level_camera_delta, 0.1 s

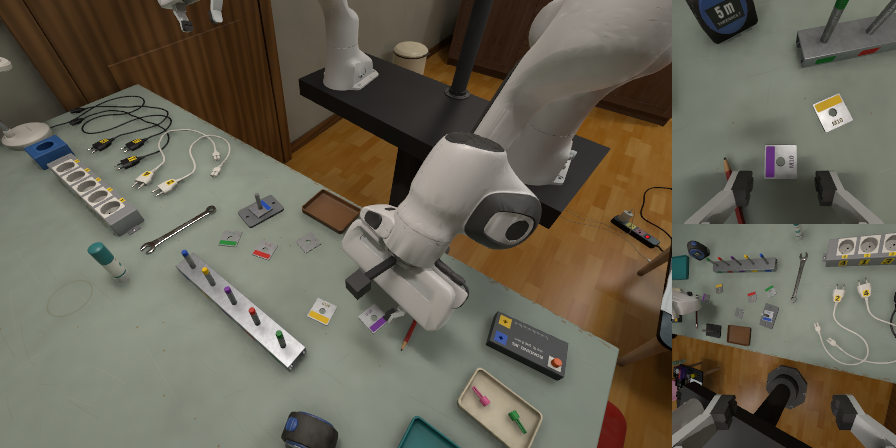R -259 209 691, 8 90 -44, -82 31 49, 80. L 63 480 248, -39 87 -31, -64 0 77, 52. Camera 539, -1 76 65, 100 1 0

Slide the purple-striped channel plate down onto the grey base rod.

R500500500500500500500 L503511498500500500500
